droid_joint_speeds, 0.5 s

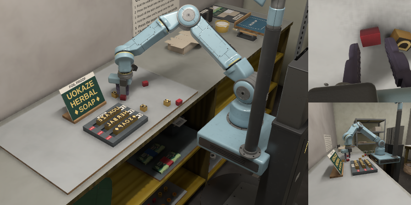R joints 3 51 52 92 -64 70 -75, 553 258 56, 0 0 -100, 89 45 0, 32. Torso joints 439. Camera -496 1366 1064, 51 -64 -57, -78 -62 0

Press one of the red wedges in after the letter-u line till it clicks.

[-0.01, 0.05, -0.03, 0.02, -0.03, -0.07, 0.04, 0.55, 0.000]
